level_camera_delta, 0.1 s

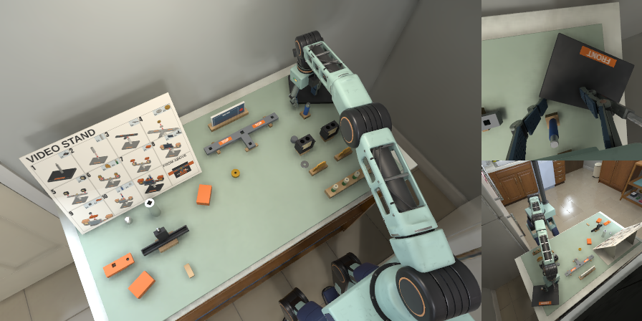R 240 944 776, 13 99 9, 81 -16 57, 85. Base. Camera 987, 0 88 47, 100 0 0

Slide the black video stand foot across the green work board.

R500499502500494500500 B500500500
